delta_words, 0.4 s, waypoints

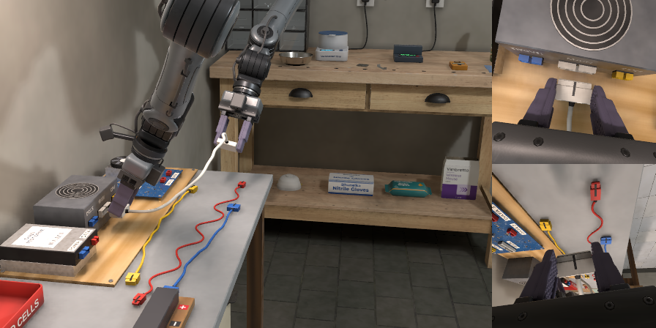R -40 458 1478, -29 81 -51, 94 16 -30, 46. L -254 509 1225, -46 89 8, 17 0 99, 46. Base. Camera 562, 0 33 95, 100 0 0

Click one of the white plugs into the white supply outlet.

R right 0 close 9 L left 6 tipaway 0 close 10 B500500500
